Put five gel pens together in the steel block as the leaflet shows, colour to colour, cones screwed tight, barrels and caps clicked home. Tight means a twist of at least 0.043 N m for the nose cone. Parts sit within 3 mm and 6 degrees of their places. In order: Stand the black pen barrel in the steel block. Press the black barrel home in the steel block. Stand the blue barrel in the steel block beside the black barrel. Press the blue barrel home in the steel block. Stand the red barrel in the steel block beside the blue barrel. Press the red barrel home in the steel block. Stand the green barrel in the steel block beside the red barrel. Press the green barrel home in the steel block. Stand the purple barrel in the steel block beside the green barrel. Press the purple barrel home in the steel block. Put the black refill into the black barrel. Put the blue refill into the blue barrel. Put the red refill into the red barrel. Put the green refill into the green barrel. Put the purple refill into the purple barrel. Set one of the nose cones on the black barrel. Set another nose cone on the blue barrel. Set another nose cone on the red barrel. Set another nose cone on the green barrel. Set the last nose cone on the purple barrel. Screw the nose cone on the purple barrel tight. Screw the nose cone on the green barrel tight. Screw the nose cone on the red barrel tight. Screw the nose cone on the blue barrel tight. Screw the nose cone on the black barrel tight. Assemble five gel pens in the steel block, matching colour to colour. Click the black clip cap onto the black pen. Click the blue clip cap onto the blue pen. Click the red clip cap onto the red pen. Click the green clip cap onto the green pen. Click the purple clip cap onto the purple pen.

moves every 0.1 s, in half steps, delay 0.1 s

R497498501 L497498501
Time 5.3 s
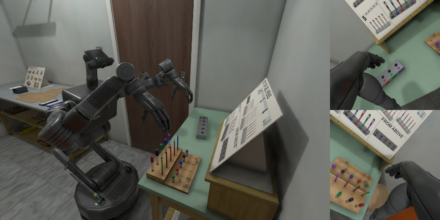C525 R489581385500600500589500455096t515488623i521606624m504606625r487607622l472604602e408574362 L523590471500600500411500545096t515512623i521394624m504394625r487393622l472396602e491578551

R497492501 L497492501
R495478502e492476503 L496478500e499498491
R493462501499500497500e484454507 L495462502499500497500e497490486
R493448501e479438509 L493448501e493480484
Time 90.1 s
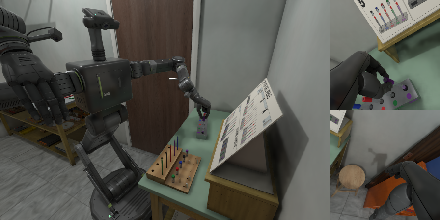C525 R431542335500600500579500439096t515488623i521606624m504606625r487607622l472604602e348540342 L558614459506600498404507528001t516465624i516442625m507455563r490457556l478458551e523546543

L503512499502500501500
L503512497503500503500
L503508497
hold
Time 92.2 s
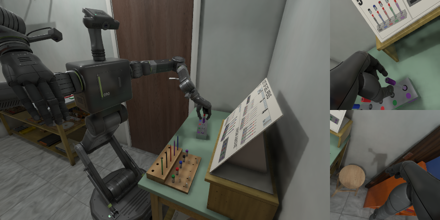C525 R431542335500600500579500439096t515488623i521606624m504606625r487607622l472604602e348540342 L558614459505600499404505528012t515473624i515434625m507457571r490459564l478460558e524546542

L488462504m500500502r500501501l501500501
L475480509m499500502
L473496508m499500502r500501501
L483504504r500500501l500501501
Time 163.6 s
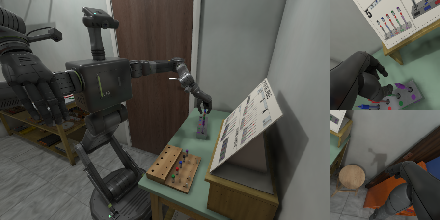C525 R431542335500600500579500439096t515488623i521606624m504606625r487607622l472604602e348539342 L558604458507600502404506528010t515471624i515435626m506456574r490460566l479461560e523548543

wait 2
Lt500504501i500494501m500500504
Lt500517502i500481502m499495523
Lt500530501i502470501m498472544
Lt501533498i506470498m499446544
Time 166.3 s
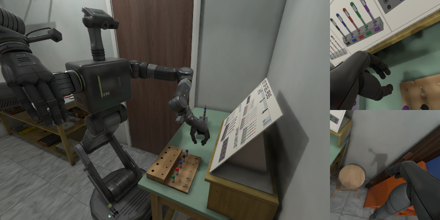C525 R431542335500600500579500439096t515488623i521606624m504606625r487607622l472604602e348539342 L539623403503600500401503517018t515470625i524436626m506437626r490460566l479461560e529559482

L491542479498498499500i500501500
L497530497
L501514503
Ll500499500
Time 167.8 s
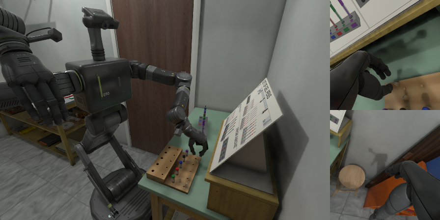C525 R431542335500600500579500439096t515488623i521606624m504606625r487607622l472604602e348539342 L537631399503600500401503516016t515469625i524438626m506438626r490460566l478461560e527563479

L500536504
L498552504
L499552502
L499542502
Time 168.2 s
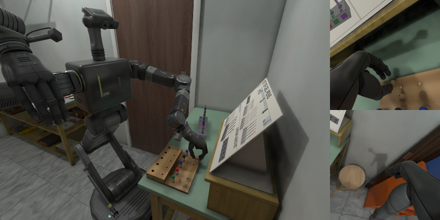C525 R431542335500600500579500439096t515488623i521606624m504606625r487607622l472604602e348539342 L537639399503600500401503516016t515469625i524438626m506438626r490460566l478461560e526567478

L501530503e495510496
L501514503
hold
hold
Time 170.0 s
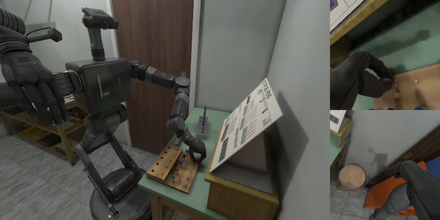C525 R431542335500600500579500439096t515488623i521606624m504606625r487607622l472604602e348539342 L537644399503600500401503516003t515463624i524445626m507445625r490460562l479461556e525569477

L498456547500486500500
L498454579500476500500
L498456601500472500500e523478566
L500458610500468500500e522476574
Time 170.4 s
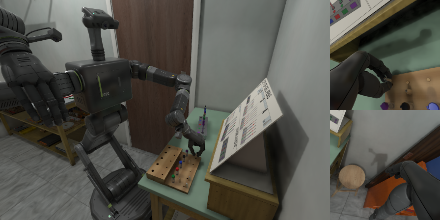C525 R431542335500600501579500439096t515488623i521606624m504606625r487607622l472604602e348539342 L537636407503600500400503507003t515463624i524445626m507445625r490459561l479460555e528567484

L502458616500466500500e518478578
L504460616500466500500e513482585
L509460616502466501500e508480585
L513462617501466503500e503480588
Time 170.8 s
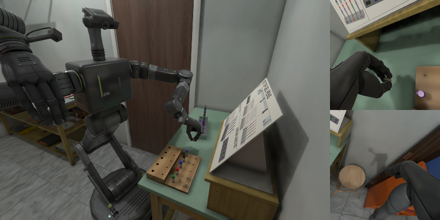C525 R431542335500600501579500439096t515488623i521606624m504606625r487607622l472604602e348539342 L537628429504600500401504485003t515463624i524445626m507445625r490459561l479460555e531562499

L517462617501466503500e499478588
L522462615502466501500
L526460612500468500500
L532462612500468500500
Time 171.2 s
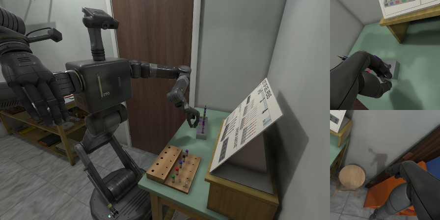C525 R431542335500600500579500439096t515488623i521606624m504606625r487607622l472604602e348540342 L540621452503600501407503463003t515463624i524445626m507445625r490459561l479460555e531558517

L537462610502466501500
L545462607502466501500e473472582
L550462605502466501500
L556464601500466500500
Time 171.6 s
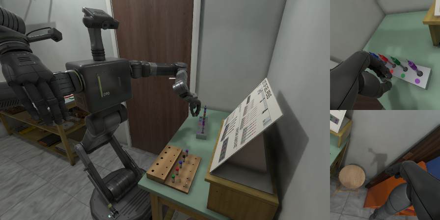C525 R431542335500600500579500439096t515488623i521606624m504606625r487607622l472604602e348539342 L548613476502600501420503441003t515463624i524445626m507445625r490459561l479460555e525552540

L562464597500466500500
L566466592500468500500
L571466590502468501500
L572474583502470501500
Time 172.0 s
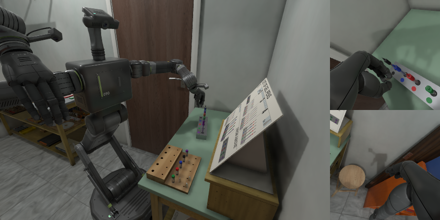C525 R431542335500600500579500439096t515488623i521606624m504606625r487607622l472604602e348539342 L561606495502600502435502424003t515463624i524445626m507445625r490459561l479460555e519550550

L567484573501472498500
L551502551501480498500
L524520525501490498500
L506524507
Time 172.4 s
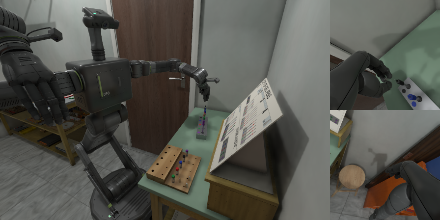C525 R431542335500600500579500439096t515488623i521606624m504606625r487607622l472604602e348539342 L572604508501600502448502414003t515463624i524445626m507445625r490459561l479460555e517549552

hold
L499502497
hold
Lt502496499i499504498
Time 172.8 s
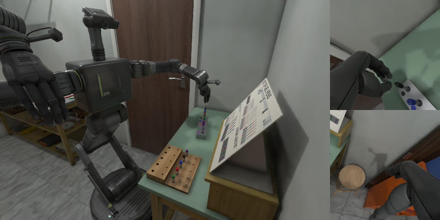C525 R431542335500600500579500439096t515488623i521606624m504606625r487607622l472604602e348539342 L573607509502600502449503414003t515463624i524445626m507445625r490459561l479460555e518550552

hold
hold
hold
hold
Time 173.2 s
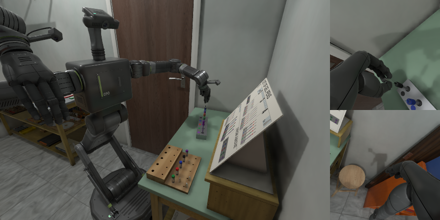C525 R431542335500600500579500439096t515488623i521606624m504606625r487607622l472604602e348539342 L573607508502600502449503414003t515463624i524445625m507445625r490459561l479460555e518550552

L499500497
hold
hold
hold
L501504498t501493498i499504499m500502499r500499499
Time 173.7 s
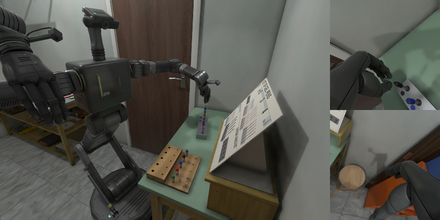C525 R431542335500600500579500439096t515488623i521606624m504606625r487607622l472604602e348539342 L572607508502600502449503414003t515463624i524445625m506445625r490459561l479460555e518550552

L500512500r500499498l500500499
L500520500i498505499l500500498
L500524500r499499498l500499498e504496495
L500524500e505496493
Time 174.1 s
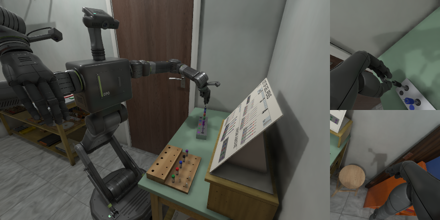C525 R431542335500600500579500439096t515488623i521606624m504606625r487607622l472604602e348539342 L572610508502600502449503414003t515463624i524445626m507446625r490458559l479459553e518551551

L500522500e501504498
L500518500e501506498
L500516500500506500500
L500508500500538500500
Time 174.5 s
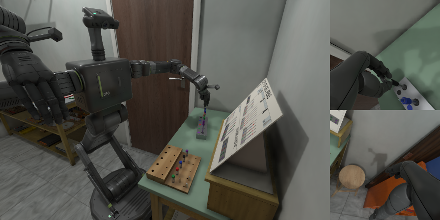C525 R431542335500600500579500439096t515488623i521606624m504606625r487607622l472604602e348539342 L573614508502600502449503414003t515463624i523445626m507446625r490458558l478459553e518551551

L497502501500574500500
L497498501500596500500
L497498503500602500500
L499498502498602499500
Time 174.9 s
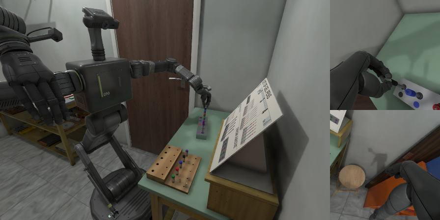C525 R431542335500600500579500439096t515488623i521606624m504606625r487607622l472604602e348539342 L572615508502600502410503457003t516463624i523445626m507446625r490458558l478459553e508549563

L499498502498600499500
L500498500498596499500
L500500500498590499500t499493498r500500499
L502498501498564499500
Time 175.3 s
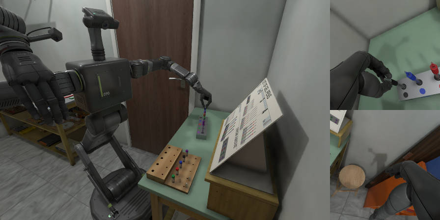C525 R430542336500600500579500439096t515488623i521606624m504606625r487607622l472604602e348539342 L572616508502600500402502521003t515463624i523445626m507446625r490458558l478459553e498546572

L502498501499532497500
hold
hold
hold
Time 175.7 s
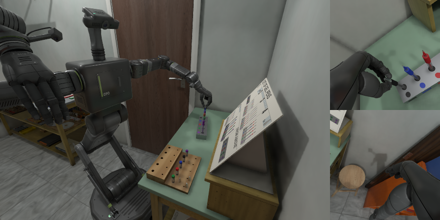C525 R431542336500600500579500439096t515488623i521606624m504606625r487607622l472604602e348539342 L572615509503600499406504535003t514463624i523445626m507446625r490458557l478459552e496546573

Lt501497499i500503499m500501500
Lt500501500i500499500m500499500
hold
Lt500502500i499498500m500498500
Lt500502500i500498500m500498500
Lt500503500i500497500m500496500
Lt500503500i500494500m500494500r500500502l500501502
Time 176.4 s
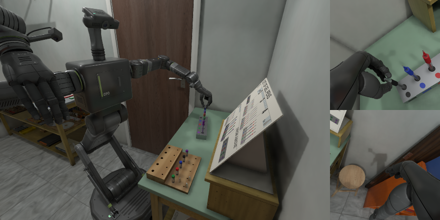C525 R431542336500600500579500439096t515488623i521606624m504606625r487607622l472604602e348539342 L572615509503600499406504535007t514465624i523442626m507444625r490458557l478459552e496546573

Li500496499
Lt501501500r500502506l501502503
Ll500501503
L501492498r500500503l500500502
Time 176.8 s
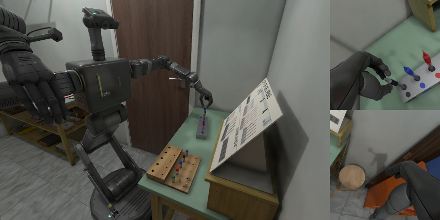C525 R431542336500600500579500439096t515488623i521606624m504606625r487607622l472604602e348539342 L572615509503600499406503535015t514468624i523438625m507438625r490459560l478460555e496546573

L501480498r500500502l500500502
L500466500r500500502e493506508
L500456500l501500502
L494446489500506500500r500500502
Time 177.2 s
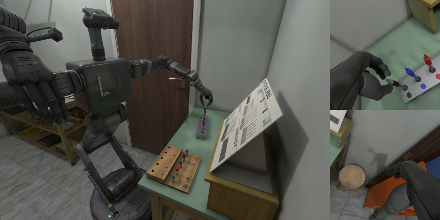C525 R431542336500600500579500439096t515488623i521606624m504606625r487607622l472604602e348539342 L572612509503600499406503535015t515468624i523438625m507438625r490459564l478461558e495546573

L485438474500516500500
L470440447500526500500l500501501
L454454423502532501500
L444472404501534503500
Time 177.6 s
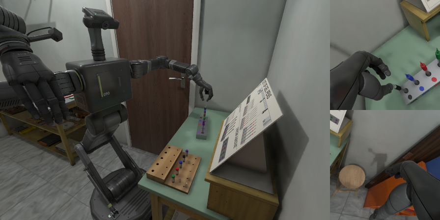C525 R431542336500600500579500439096t515488623i521606624m504606625r487607622l472604602e348539342 L569601504503600498410504543015t515468624i523438625m507438625r490460566l479461559e494546574

L440486398499534502500
L441496396500534500500
L443502397500534500500
L444506395500534500500
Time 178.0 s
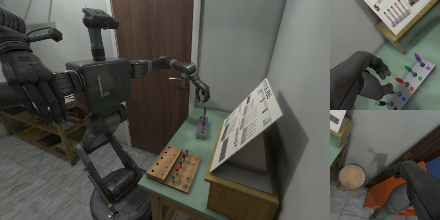C525 R430542335500600500579500439096t515488623i521606624m504606625r487607622l472604602e348539342 L557597482503600498425503566015t515468624i523438625m507438625r490460566l478461560e503547568

L445510396499534502500
L446512394499534502500
L448514395500534500500e558508433
L448516395498534499500e556506426
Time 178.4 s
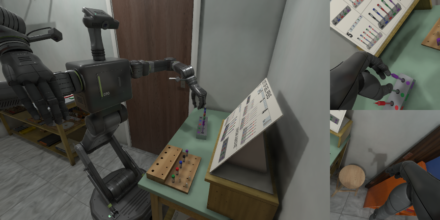C525 R431542335500600500579500439096t515488623i521606624m504606625r487607622l472604602e348539342 L547599463502600498440503580015t515468624i523438625m507438625r490460566l478461560e511549560

L452518394498534499500e555504419
L454522395500534500500e552512415
L455520393500534500500
L454524395499534502500
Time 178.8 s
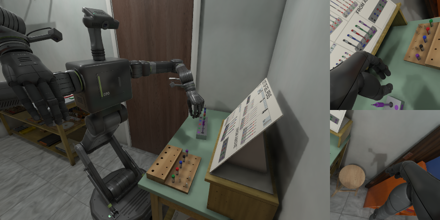C525 R431542335500600500579500439096t515488623i521606624m504606625r487607622l472604602e348539342 L537603442502600498460503592015t515468624i523438625m507438625r490460566l478461560e523550544

L457524394497534501500
L459524395498534499500
L460524393498534499500e522514392
L461526393498534499500
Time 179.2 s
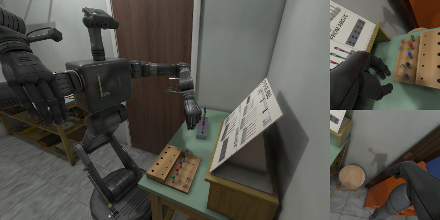C525 R431542335500600500579500439096t515488623i521606624m504606625r487607622l472604602e348539342 L529608420500600497483503599015t515468624i523438625m507438625r490460566l478461560e530554524

L463530394498534499500
L465532395500532500500
L465532395500532500500
L467536396498534499500
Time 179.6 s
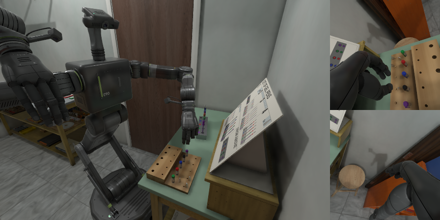C525 R431542335500600500579500439096t515488623i521606624m504606625r487607622l472604602e348539342 L521614398500600498507502600015t515468624i523438625m507438625r490460566l478461560e532558501

L468540398498534499500e470530388
L472546411498532499500
L477548424498528499500
L487548453498520499500
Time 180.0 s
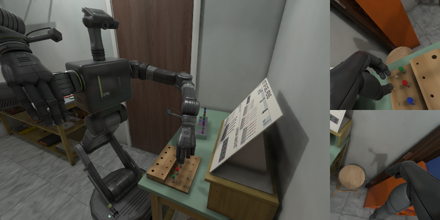C525 R431542335500600500579500439096t515488623i521606624m504606625r487607622l472604602e348539342 L515622378499600498530502596015t515468624i523438625m507438625r490460566l478461560e527564478

L495540481
L501528498
hold
hold
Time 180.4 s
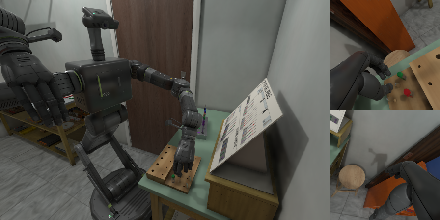C525 R431542335500600500579500439096t515488623i521606624m504606625r487607622l472604602e348539342 L513631371499600498538503592015t515468624i523438625m507438625r490460566l478461560e522571470

hold
L499498502
hold
hold
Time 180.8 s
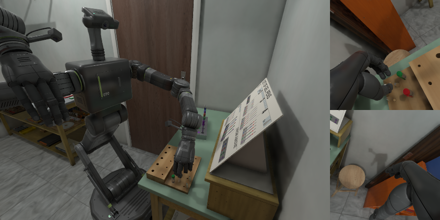C525 R431542335500600500579500439096t515488623i521606624m504606625r487607622l472604602e348539342 L513632371499600497538503593015t515468624i523438625m507438625r490460566l478461560e521571470

hold
hold
L500498504
L500496506
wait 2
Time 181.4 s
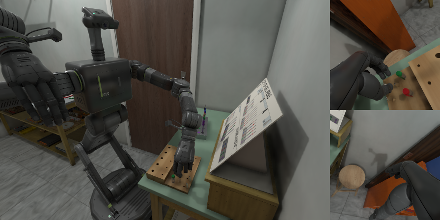C525 R431542335500600500579500439096t515488623i521606624m504606625r487607622l472604602e348539342 L513631371499600497538503593015t515468624i523438625m507438625r490460566l478461560e522571471

hold
L501518503
L503538503
L501552503
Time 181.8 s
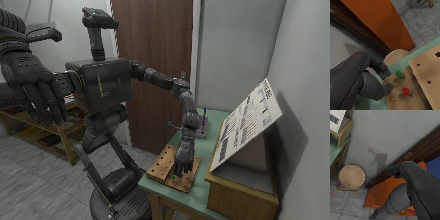C525 R431542335500600500579500439096t515488623i521606624m504606625r487607622l472604602e348539342 L514634372499600497538503593015t515468624i523438625m507438625r490460566l478461560e522571471

L499548502
L499540502e489518491
L501528503e491510494
L499514502e495504496
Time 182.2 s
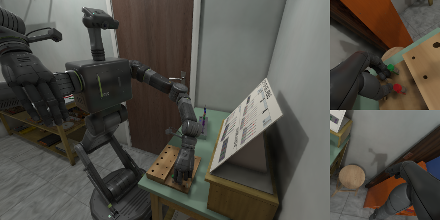C525 R431542335500600500579500439096t515488623i521606624m504606625r487607622l472604602e348539342 L514643372499600497538503593015t515468624i523438625m507438625r490460566l478461560e519577469

hold
L498502504
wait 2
Lt500495500i500504500m500505500
hold
